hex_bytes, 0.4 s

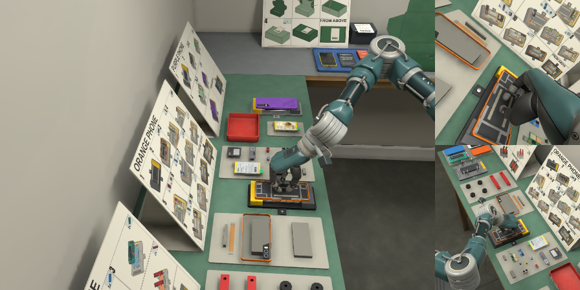R 170 799 881, 1 100 0, -100 1 7, 4, tips 13 31 123, 17 56 123, 7 44 71, -10 40 63, -21 39 56. Base. Camera 833, -1 59 81, 100 2 0

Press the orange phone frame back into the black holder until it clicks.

7F982373E800800800DD17FD7528257E588C81D8007F383880180B82E7FA80181F800800800
